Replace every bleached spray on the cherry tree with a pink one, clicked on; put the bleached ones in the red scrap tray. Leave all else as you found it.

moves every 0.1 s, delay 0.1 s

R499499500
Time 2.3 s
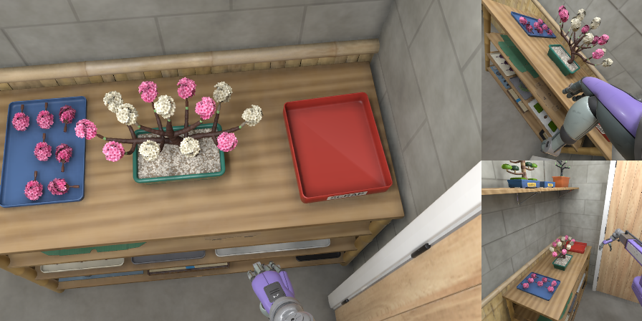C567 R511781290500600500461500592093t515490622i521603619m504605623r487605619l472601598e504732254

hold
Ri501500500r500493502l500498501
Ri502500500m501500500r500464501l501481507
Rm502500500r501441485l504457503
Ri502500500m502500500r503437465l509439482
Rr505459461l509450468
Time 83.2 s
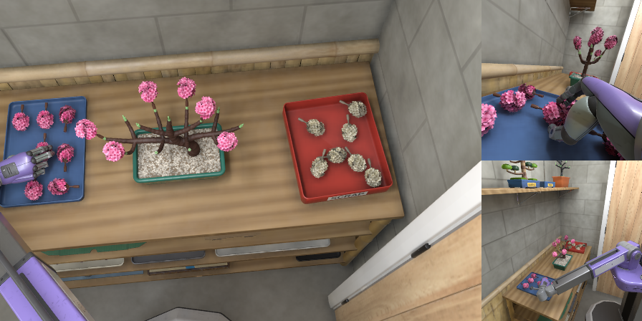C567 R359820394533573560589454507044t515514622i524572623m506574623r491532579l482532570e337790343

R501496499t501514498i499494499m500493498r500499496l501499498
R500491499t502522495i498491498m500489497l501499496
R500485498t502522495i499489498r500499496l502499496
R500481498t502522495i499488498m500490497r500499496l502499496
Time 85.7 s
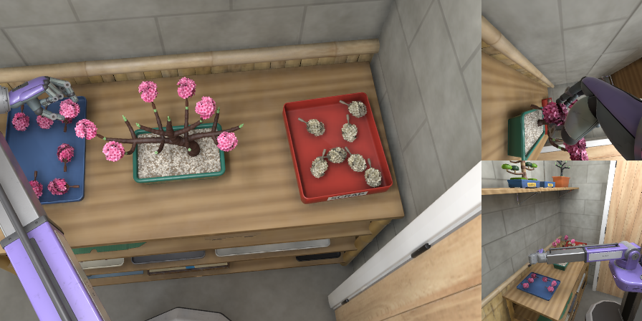C567 R394769406574562473553471579040t515516622i524571623m506572623r492528565l483531557e358743375

R537476508465495489500
R538480507464495490500
R535487504469496492500
R532495502476497494500
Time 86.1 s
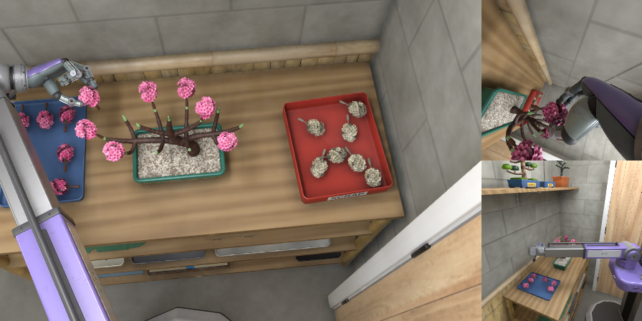C567 R409760409583534455546505588040t515516622i524571623m506572623r492528565l483531557e368738384

R526501499484498497500
R518504498
R510504498
R505502498
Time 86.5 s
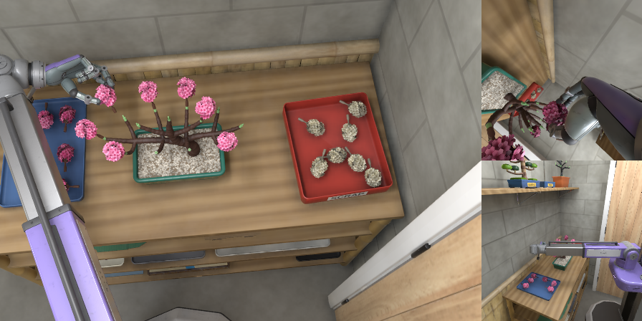C567 R417761408584525452545516588040t515516622i524571623m506572623r492528565l483531557e375740385

R502500499
hold
hold
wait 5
R504501498
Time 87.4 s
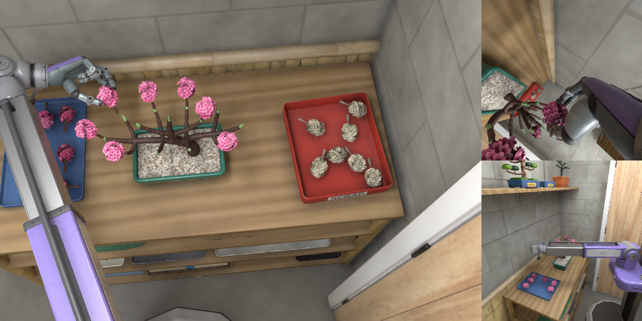C567 R417761408584525452545516588040t515516622i524571623m506572623r492528565l483531557e375740385

R506503497
R507503497
R506502498
R505501499
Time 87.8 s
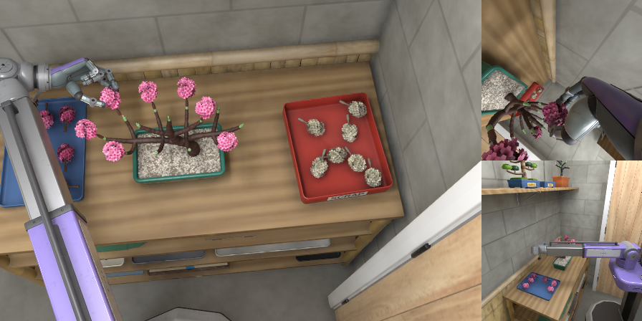C567 R419763407584525452545516588040t515516622i524571623m506572623r492528565l483531557e377742384

R504500499
R504500499
R505500498
R504501498
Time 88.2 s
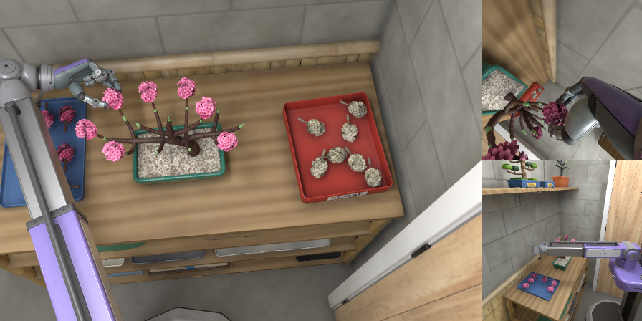C567 R420763407584525452545516588040t515516622i524571623m506572623r492528565l483531557e377742384

R502501498
R500502499
R499502499
hold
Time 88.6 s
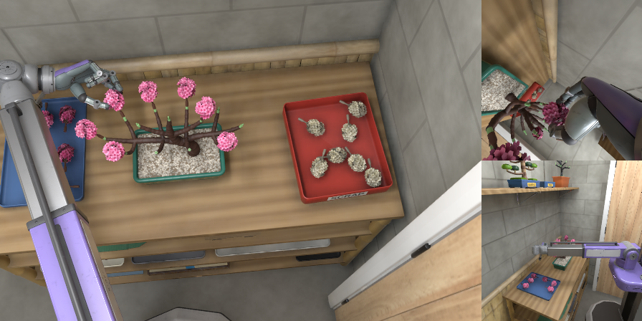C567 R420764407584525452545516588040t515516622i524571623m506572623r492528565l483531557e378743384

hold
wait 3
R501501498t503533490i498482496m499484495r500501498l501500501
R502504497t505546480i497474492m499477491
R503505497t505547479
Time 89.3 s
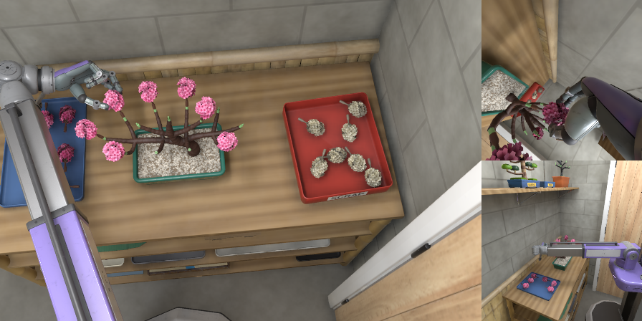C567 R420765407584525452545516588039t515517622i524571623m506571623r492529565l483531557e378744384

R503506497t506548478i497473492m499476490
R504507497
R504509496
R505510495
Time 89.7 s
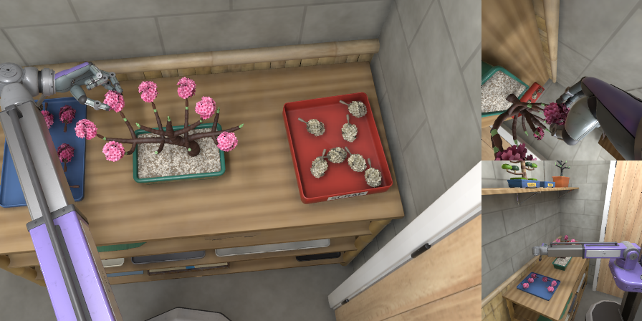C567 R420766407584525453545515588038t512518622i524570623m504571623r492529565l483531557e378745383

R506510494
R506509495
hold
R505505497
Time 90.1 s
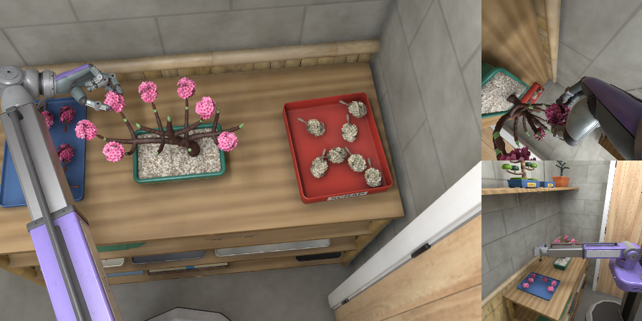C567 R420767406585525453545514588038t509518621i524570623m503572623r492529565l483531557e378746383

R504503498
R504501498
R503499498
hold
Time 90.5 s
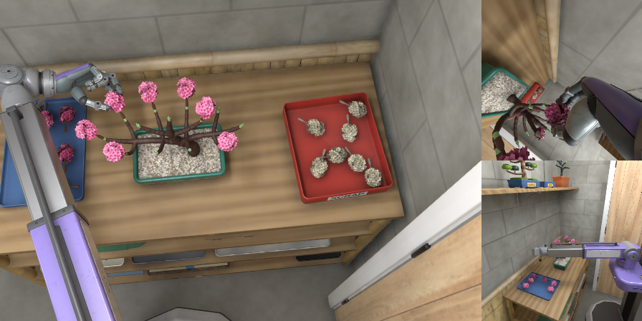C567 R420766406584525452545515588038t510518622i525570623m504572623r492529565l483531557e378745383

R503500498499500500500
Rt508547478i495472491m501475489
hold
hold
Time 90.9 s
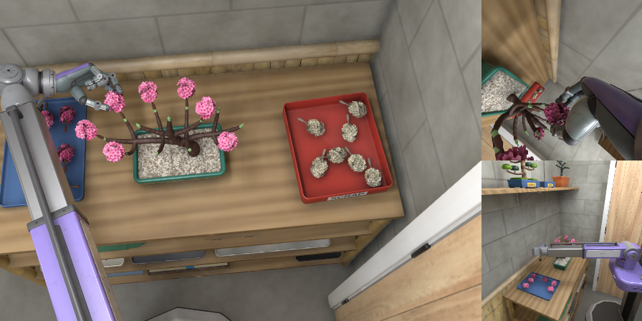C567 R420766406584524452545516588038t511518622i525571623m506572623r492529565l483531557e378745383

R502499499t507541483i496476493m499478491
R502498500t506537486i497478494m498480493
Rt505534488i497480495m498481494
R502498499t504532490i497481496m499483495
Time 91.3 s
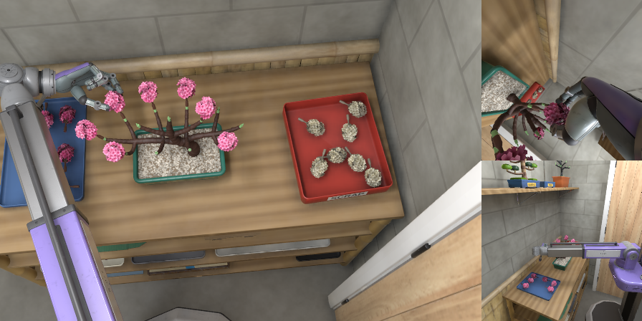C567 R420766406584524452545516588039t512517622i525571623m506572623r492529565l483531557e378745384

Rt504531491i496482496m500484495
Rt503530491i497483496
Rt503529492m500485495
Rt501515497i499492499m500492498r500500499l501500500
R502499499t500501500i500501500m500501500r500500499l499500500
Rt499500500r499500500l500500501
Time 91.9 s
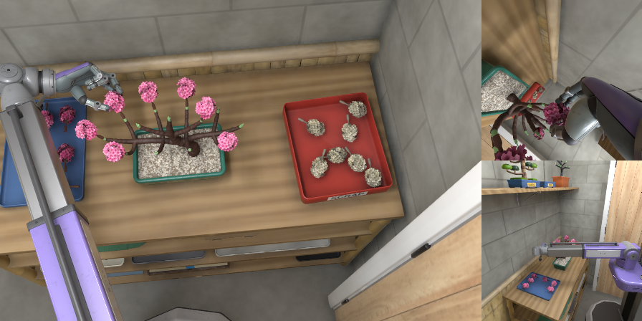C567 R420766406584524452545516588040t513516622i526571623m506572623r492529565l484531556e378744383

Ri500501500m500501500r499500500l500500501
R502498500t500500499i500501500m500501500r500500501l501500500
Rm500501500r501500500
R498496502t500497499i500505500m500505500l500500501
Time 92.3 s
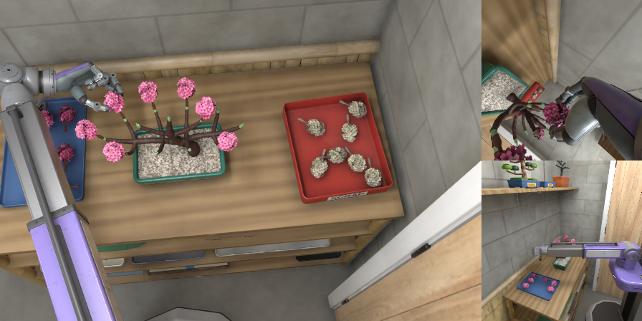C567 R421765406584524452545516588044t513514622i526573623m506574623r492529565l483531557e378744384

R493491505t501496500i499509500m500508500r500501506l500499505
R485484510502501501500t501494500i498511499m500510499r499501507l499500509
R478478514504501503500t502494501i498511500m500510500r499501505l500500506
R473480514511504507500t501493500i499510499m500510499r499501503l499502509
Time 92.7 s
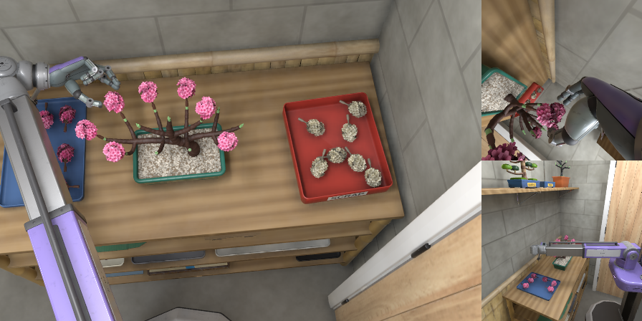C567 R415760410583527452546515588061t514508622i524584623m506584623r492530572l482531563e373739387

R472489509520507513500t501497500m500506500r499501503
R470498504527510518500
R467506500529511520500m500501500r500501503
R464511499529512520500r500500502l501501502
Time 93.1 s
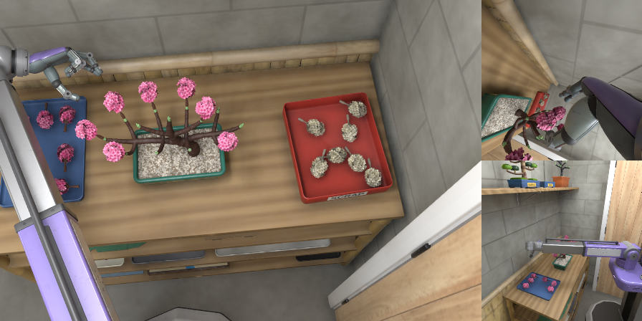C567 R402760413569558457555497584070t515505622i524590623m506590623r491531576l481532569e366730388

R462515498529512520500r500500502
R460519496529513520500
R458522495529513521500
R458524495528514521500
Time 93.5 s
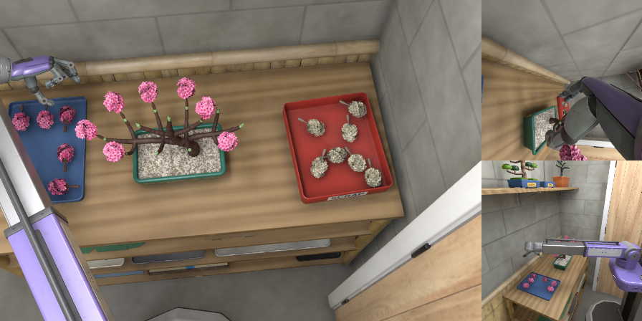C567 R385769413543587477571484569070t515505622i524590623m506590623r491531578l482532570e359729382

R458526494528515521500
R459529494527516521500
R460531493527516522500
R462532493526516522500
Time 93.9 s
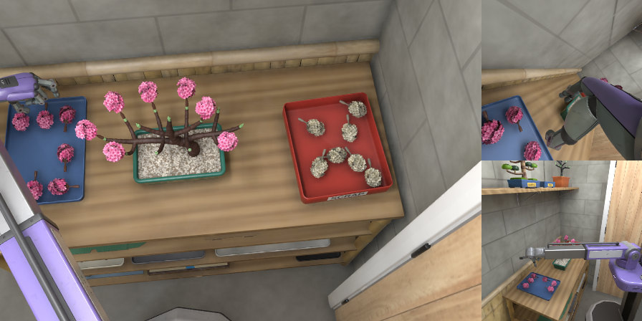C567 R366781412514599506588485545070t515505622i524590623m506590623r491531578l482532570e352736372

R465532493526516522500
R467533493526517522500
R471533494525517523500
R473533495524516523500
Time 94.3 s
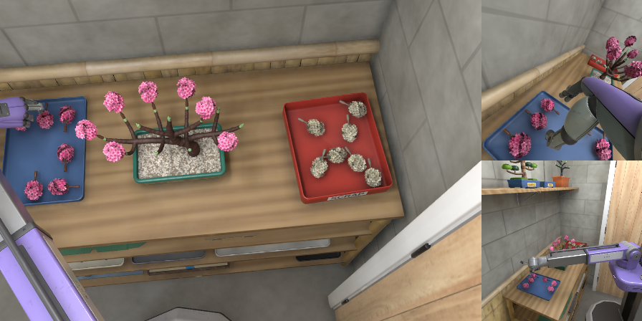C567 R351795411490591541598501521070t515505622i524590623m506590623r491531578l482532570e346749362

R478532497523514523500
R482529498520511520500
R488526501515508516500
R492521503509505510500
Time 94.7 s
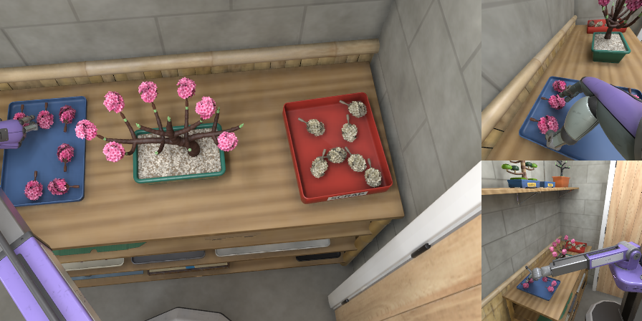C567 R343806411477571566597523508070t515505622i524590623m506590623r491531578l482532570e344762355

R496514503504503505500
R499506502501501502500
R501501501
hold
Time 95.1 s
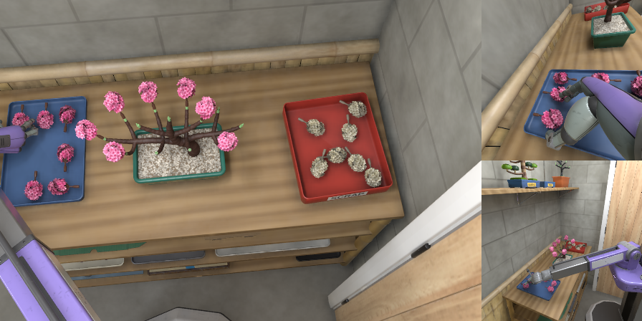C567 R341810412475568569596528507070t515505622i524590623m506590623r491531578l482532570e343767355

hold
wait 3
R501508504500499500500t500501500i500499500m500498500
R500517508500498500500t500504500i500496500m500495500
R499522510500498500500i500495500m500495500
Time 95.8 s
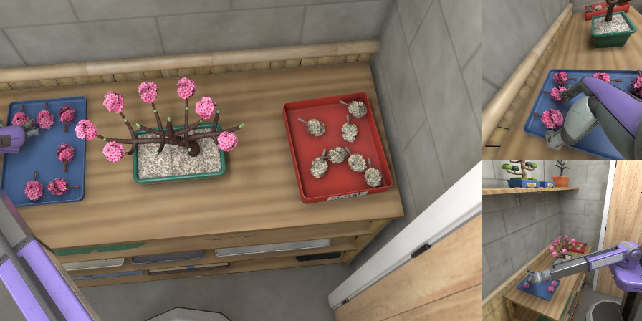C567 R341813413475568569596528508069t515505622i524590623m506589623r491531578l482532570e344770356

R499520509t500504500i500494500m500495500
R500514507500499500500t500503500i500493500m500495500
R500509504i500493500m500495500
Rt500502500i500493500m500495500
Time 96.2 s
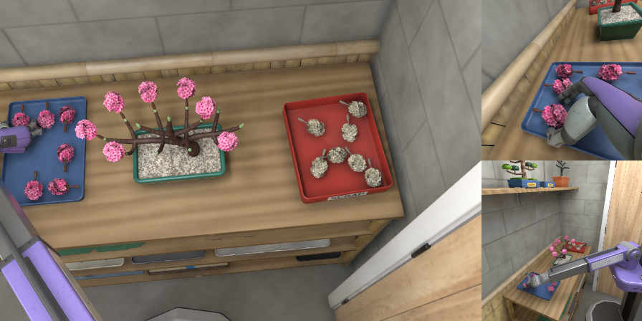C567 R341820417474568569596527509059t515509622i524583623m506584623r491531578l482532570e343775359

R501500500t500503500i500494500m500495500
Rt500503500i500495500m500495500
Rt500504500i500495500m500495500
Rt500504500i500496500m500495500
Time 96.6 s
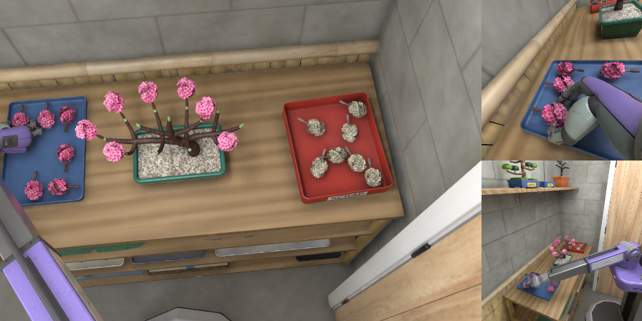C567 R340821417474568569596527510048t515513622i524575623m506577623r491531578l482532570e343776359

Rt500499500i500501500m500495500
Rt500499500m500495500
Rm500495500
Rm500498500
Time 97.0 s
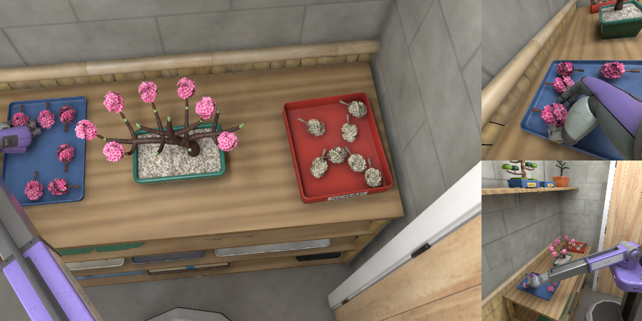C567 R340821417474568569596527510046t515513622i524575623m506571623r491531578l482532570e343776359

Rt500508499i500496500m500498499r500500499l501500500
R501495499t501516497i499493499m500495498r500499496l501499497
R502490498t501522496i499490499m500491497l502499496
R502484497t501519497m500490497r500499496
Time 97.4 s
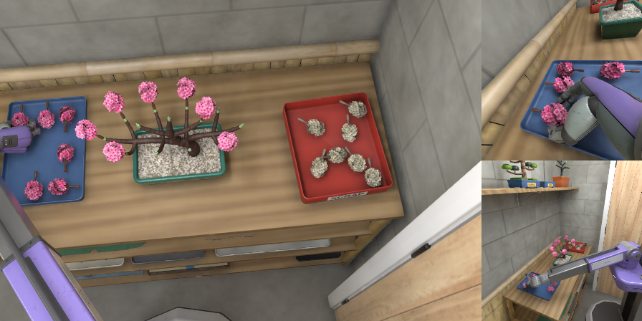C567 R340820417474568569596527510042t516516622i524574623m506571623r491531576l482532569e343774359

R502481497t501519496i499489498m499487496r500499496l502500496
R502482498r500499496l501499496
R502486498r500499496
R501492499t501517496i499492499m500491497r500499496l501499496
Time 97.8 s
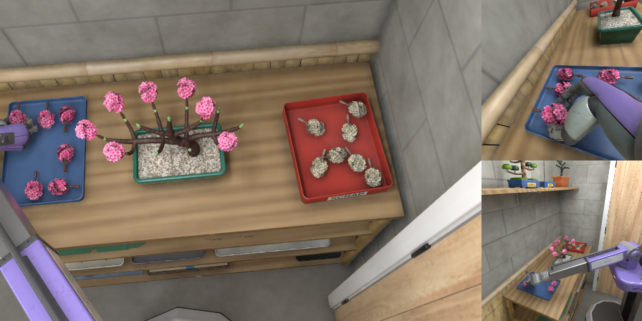C567 R341814416474568568596528510041t515516622i524572623m506570623r492530572l483531563e344769358

Rt501520496i499491499m500490497r500499496l501500496
Rt501521496m500489497r500499496
Rr500499496l500500498
Rt500514497i499493499m500492497r500500496l500500498
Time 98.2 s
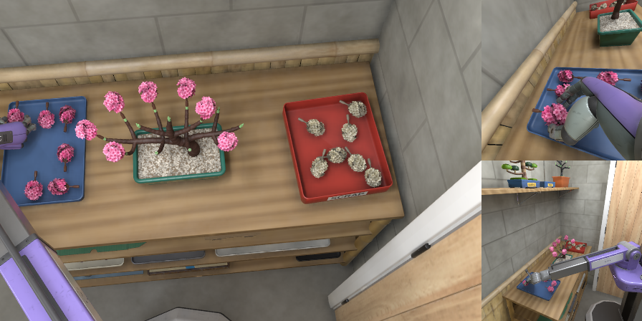C567 R341813416474568568596527510041t515516622i524573623m506570623r492528568l484530559e343769358

R506493499500500499500r500500496
R512483497499499497500m500492497l500501499
R522470495498498495500m500492498r500500497
R530456494496498492500
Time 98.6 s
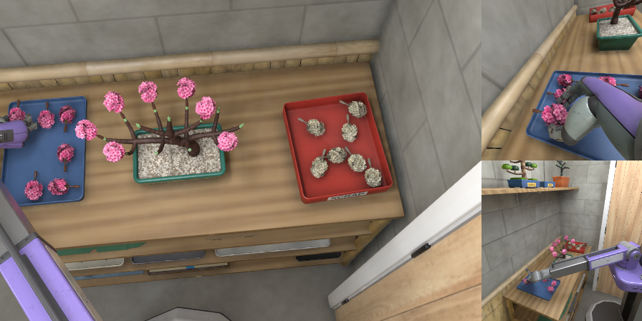C567 R345807415475570567596524511041t515515622i524573623m506570623r492528565l483531556e347764357

R536447493495498490500
R539441492494497489500t501517497i499492499m500491497r500501498
R543439491493497488500t501519496i499491499m500489497
R546439490493497488500t501521495i499490498m500489496
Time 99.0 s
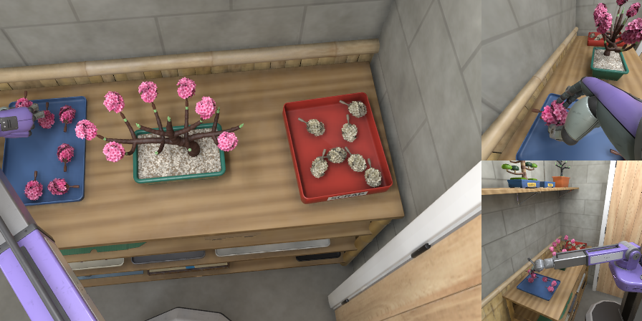C567 R358788412482577561598513513041t515516622i524573623m506571623r492529564l483531556e354750356

R547442489492497488500
R549444487491497487500
R550448484490497486500i499491499
R553451481488497485500
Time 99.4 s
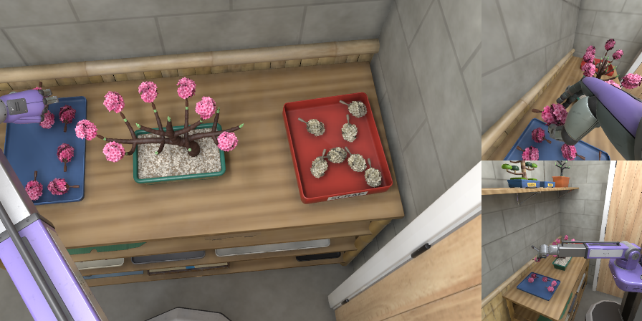C567 R379763406495587549598496517041t515516622i524572623m507570623r492529564l483531556e370725353

R555455478486496484500
R556460476485496483500
R557466473483495483500
R558472470480495482500
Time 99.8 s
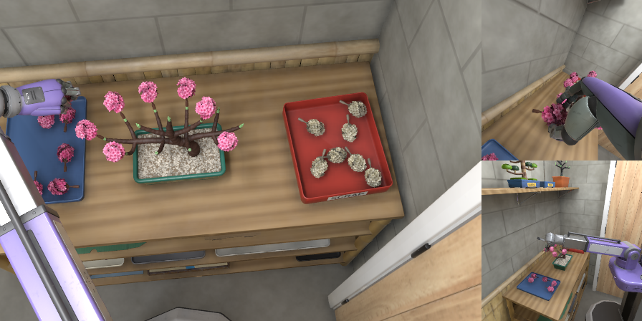C567 R402748396513594530594479526041t515516622i524573623m507570623r492529564l483531556e383712349

R560479467476495482500
R559488464473495482500
R558501463470495483500
R556514463468494483500t502520495
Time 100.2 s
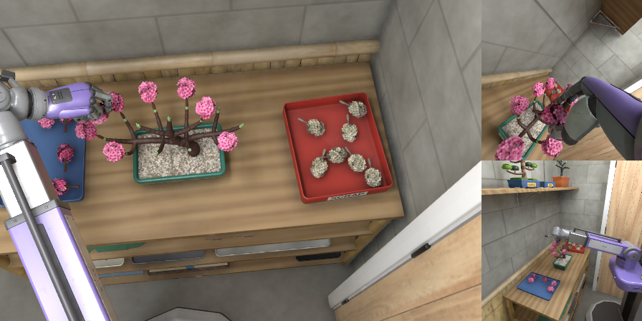C567 R426742381534594498585470543041t515516622i524573623m507570623r492529564l483531556e397709344

R548525469472495487500
R538530478480496492500
R527528488489498496500
R517519495
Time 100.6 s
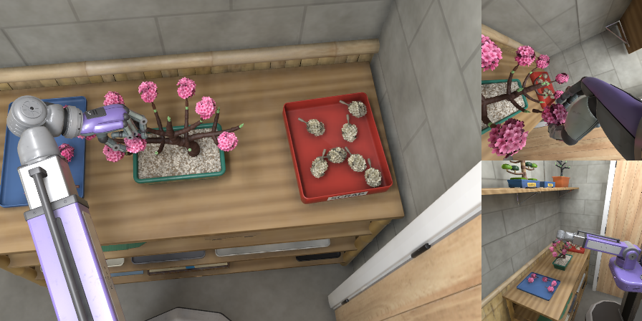C567 R442753370546585474579474556041t515516622i524573623m507570623r492529564l483531556e408720342

R509510499
R504504500
R501501500500500500500
hold
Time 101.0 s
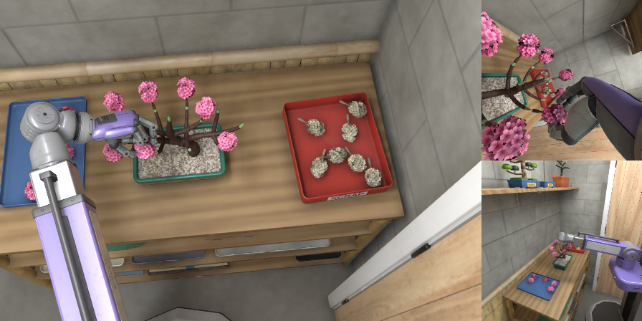C567 R444755370547584473579474556041t515516622i524573623m507570623r492529564l483531556e409722342

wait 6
R503503501
R506506501
R506507501
R505504500
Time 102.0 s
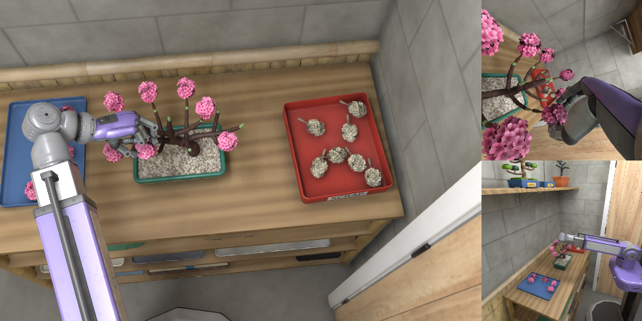C567 R445757371547584473579474556041t515516622i524573623m507570623r492529564l483531556e411724342

R504503499
R504502499
R504502499
R504502499
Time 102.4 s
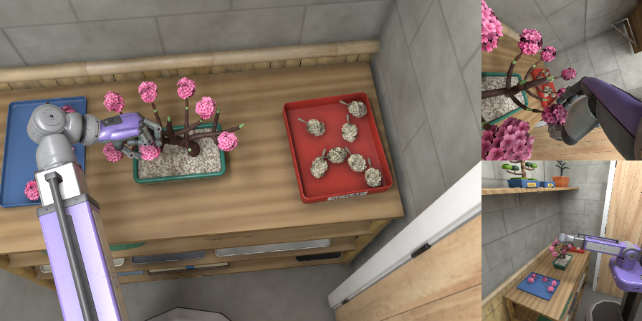C567 R447758370547584473579474556041t515516622i524573623m507571623r492529564l483531556e412725342

R503503500
Rt504520495i499490498m499488496
R500502501
R499501500
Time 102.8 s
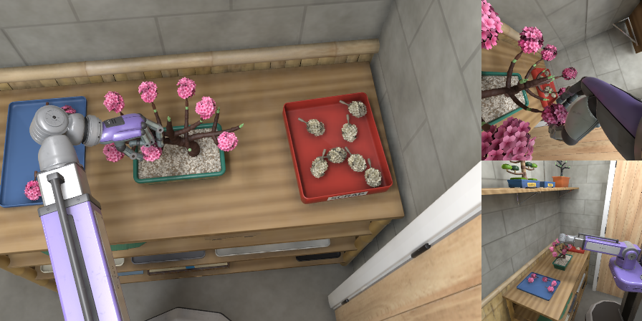C567 R447759370546585473579475556041t515516622i524572623m506571623r492529564l483531556e412725342

R500501500
hold
Rt502518496i498491499m500490497
Rt502520496i498490499m500489497
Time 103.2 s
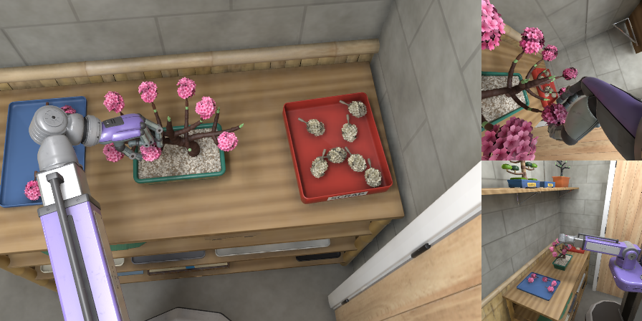C567 R447760371546584473579474556041t515516622i523573623m506570623r492529564l483531556e412726342

hold
hold
Ri499490498m499489496
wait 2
R501502501t504533490i498484497m500483494r499500500l501500502
R501504501t506546481i498477494m500477490
R501506502t506547480i498476494m499476489l501500501
